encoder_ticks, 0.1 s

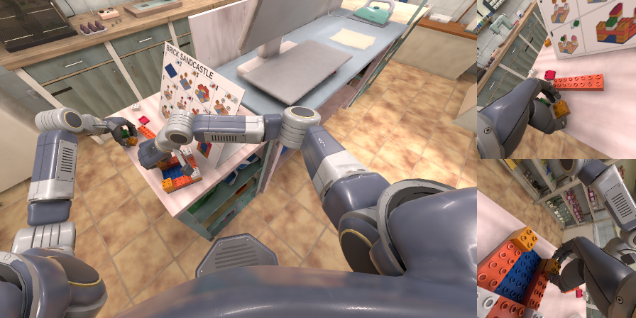R joints -3 74 -84 79 69 -49 -34, 445 213 899, 42 12 -90, -28 96 0, 25, tips 14 27 124, 22 67 125, 5 67 125, -10 43 56, -22 41 51. L joints 55 54 -54 76 51 -72 -12, 592 356 876, 0 0 -100, -98 22 0, 41, tips 15 -19 124, 24 -75 125, 6 -75 125, -10 -40 66, -21 -39 59. Torso joints 541. Base. Camera 103 -10 1388, 53 -9 -84, -17 -99 0
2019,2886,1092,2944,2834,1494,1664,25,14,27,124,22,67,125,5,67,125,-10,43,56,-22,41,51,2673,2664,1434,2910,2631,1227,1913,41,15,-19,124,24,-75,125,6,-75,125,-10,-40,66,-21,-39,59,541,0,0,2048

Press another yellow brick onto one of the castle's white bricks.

2027,2882,1090,2955,2828,1494,1668,10,18,65,107,21,46,118,5,48,117,-10,43,56,-21,42,50,2674,2656,1432,2908,2626,1235,1908,13,15,-30,124,24,-64,125,6,-64,125,-10,-41,65,-21,-39,60,541,0,0,2048
